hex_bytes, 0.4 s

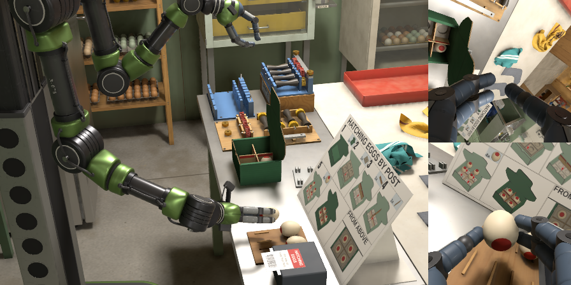R 97 971 1340, 91 29 29, 40 -49 -77, 35, tips 0 -26 145, 12 26 146, -12 26 146. L 95 650 1835, 63 77 -12, 72 -51 47, 11, tips 0 15 145, 12 -14 147, -12 -14 147. Base. Camera 1051, -2 48 87, 100 4 0

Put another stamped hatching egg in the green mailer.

A416948F1A5E84D2A6D7E800800800800800800800800800800800800800800800E87800800800800800800800800800800800800
